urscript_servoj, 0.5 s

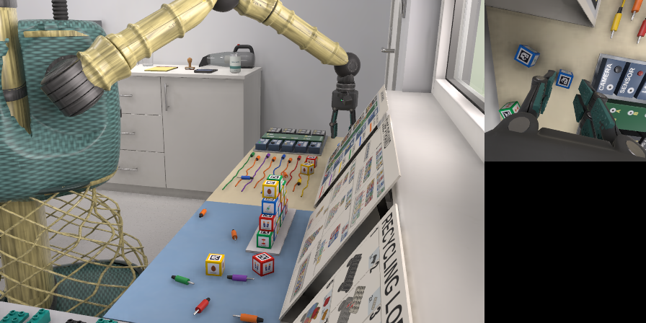R joints 123 -12 -9 67 17 -58 -55, 937 -139 770, -1 -1 -100, -77 63 0, 44. Torso joints 432. Base. Camera 112 -1583 1168, 29 91 -29, 95 -30 0
servoj([2.1538, -0.2172, -0.1648, 1.1768, 0.2950, -1.0152, -0.9567])
rq_move(154)
set_torso([0.432])
set_base([0.000, 0.000, 0.0000])

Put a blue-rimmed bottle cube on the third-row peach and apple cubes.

servoj([2.1388, -0.2124, -0.1612, 1.1700, 0.2969, -0.9935, -0.9583])
set_base([0.000, 0.000, 0.0002])
